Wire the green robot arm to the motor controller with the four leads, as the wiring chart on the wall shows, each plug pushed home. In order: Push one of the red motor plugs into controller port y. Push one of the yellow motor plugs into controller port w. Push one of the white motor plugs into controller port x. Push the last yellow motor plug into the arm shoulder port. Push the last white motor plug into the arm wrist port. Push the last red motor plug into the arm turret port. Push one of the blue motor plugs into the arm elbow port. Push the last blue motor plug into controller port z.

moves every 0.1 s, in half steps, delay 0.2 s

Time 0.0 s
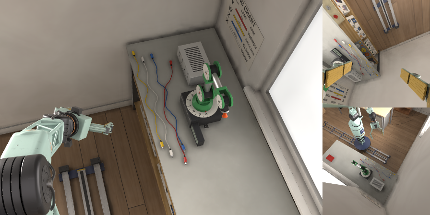C562 R439836415518584552406499534176e435674297

hold
R500496500
R500488500e500488500
R500478500e499476503
R500468500e499466503
R500460500e499460498
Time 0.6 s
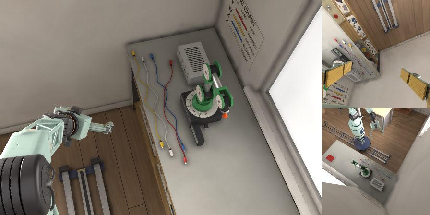C562 R439833415518583552406499534176e435671297

R500450500e501456491
R500450500e502458493
R500456500e499460498
R500462500e501460502
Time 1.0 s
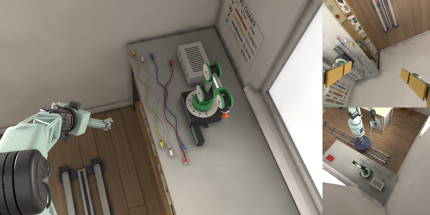C562 R439822415518584552406499534176e436662296

R500460500e499460503
R500458500e500458500
R498458501e500458500
R500458500e500460500
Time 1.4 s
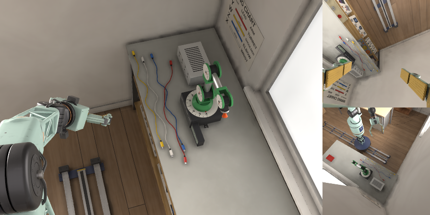C562 R439813415518584552406499534176e436653296

R500460500e501460502
R500460500e499460503
R501458502e500458500
R500458500e500460500
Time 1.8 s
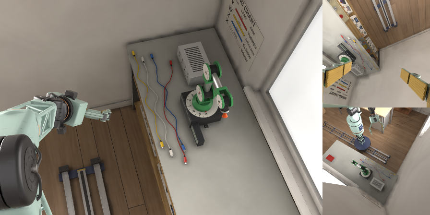C562 R439804415518584552406499534176e436643296

R500460500e500460500
R500460500e500460500
R500460500e500460500
R500462500e499460503
